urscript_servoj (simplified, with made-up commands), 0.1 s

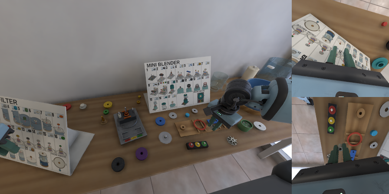R joints 111 75 -96 118 -98 80 -62, 419 -384 101, 0 0 -100, 96 26 0, 14. L joints 130 72 -110 107 -88 82 33, 462 418 149, -1 0 -100, 0 100 0, 23. Torso joints 393. Base. Head -12 43. Camera 200 -18 562, 71 -16 -69, -21 -98 0
right: servoj([1.9426, 1.3161, -1.6799, 2.0532, -1.7031, 1.3920, -1.0866])
right: rq_move(222)
left: servoj([2.2714, 1.2631, -1.9118, 1.8598, -1.5427, 1.4262, 0.5809])
left: rq_move(201)
set_torso([0.393])
set_base([0.000, 0.000, 0.0000])
set_head([-0.2155, 0.7554])

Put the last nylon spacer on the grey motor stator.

right: servoj([1.9907, 1.1758, -1.6711, 2.0242, -1.6680, 1.4392, -0.9812])
right: rq_move(229)
left: servoj([2.2728, 1.2640, -1.9109, 1.8606, -1.5422, 1.4273, 0.5807])
